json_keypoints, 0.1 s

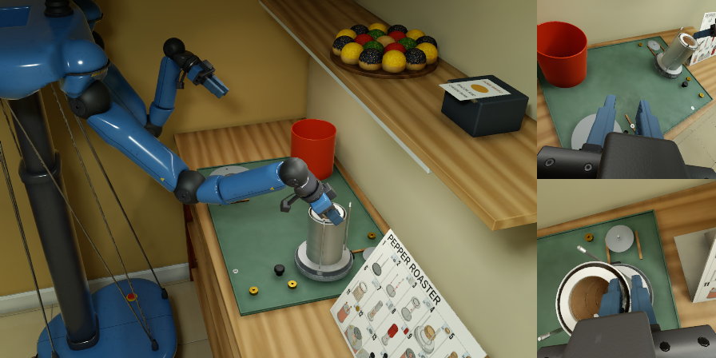R 695 -538 226, 60 3 -80, -2 -100 -6, 15. L 502 53 374, 61 -58 -55, -62 -78 13, 28. Base. Camera 157 -1654 1156, 24 80 -55, 96 -28 1
{"right": {"points": [622.7, -542.6, 322.0, 695.1, -521.1, 227.1, 694.2, -555.8, 224.9]}, "left": {"points": [429.2, 122.0, 439.4, 487.3, 34.1, 377.2, 517.0, 71.4, 370.7]}, "base": [0.0, 0.0, 0.000]}

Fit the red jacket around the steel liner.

{"right": {"points": [623.1, -540.2, 335.0, 695.5, -518.7, 240.1, 694.6, -553.4, 238.0]}, "left": {"points": [428.9, 122.1, 439.6, 487.0, 34.2, 377.4, 516.7, 71.5, 371.0]}, "base": [0.1, 0.0, 0.000]}
